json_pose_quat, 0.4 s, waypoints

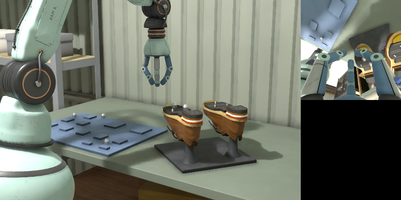R 424 -105 1013, 0 -1 -100, 8 -100 1, 24, tips 0 -20 146, 17 10 146, -17 10 146. Base. Camera -780 -982 1295, 78 59 -23, 60 -80 -1
{"arm": {"position": [0.424, -0.105, 1.013], "rotation": [0.005, 0.999, 0.043, 0.001], "gripper": 0.024, "thumb": [0.000, -0.020, 0.146], "index": [0.017, 0.010, 0.146], "middle": [-0.017, 0.010, 0.146]}, "base": [0.000, 0.000, 0.000]}

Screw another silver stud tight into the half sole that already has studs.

{"arm": {"position": [0.441, 0.019, 0.985], "rotation": [0.001, 0.959, 0.283, 0.001], "middle": [-0.018, 0.010, 0.146]}}
